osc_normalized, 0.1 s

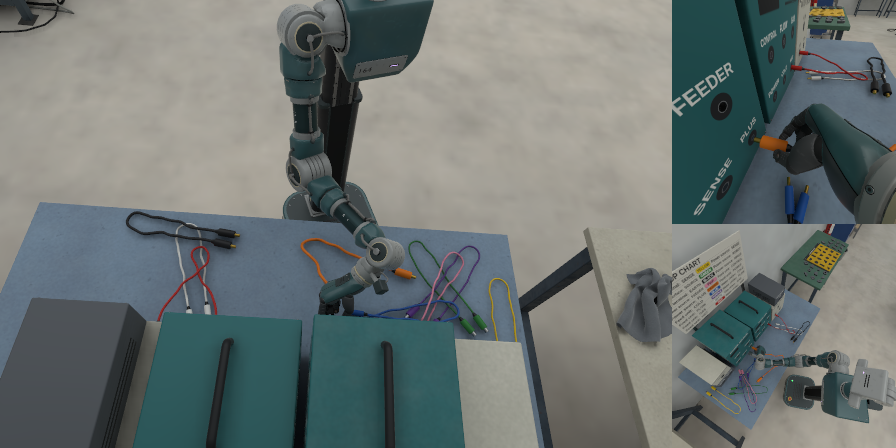R 607 -241 64, 56 -20 -80, -35 -94 0, 5, tips 15 33 124, 16 63 125, 7 45 62, -10 43 56, -22 42 51. Base. Camera 869 -408 1108, -44 22 -87, 31 95 8

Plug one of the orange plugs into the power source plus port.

[0.003, -0.008, -0.006, 0.004, 0.013, -0.014, 1.00, 0.000, 0.000, 0.000, 0.000, 0.000, 0.000, 0.000, 0.000, 0.000, 0.000, 0.000, 0.000, 0.000, 0.000, 0.000, 0.000, 0.000, 0.000]
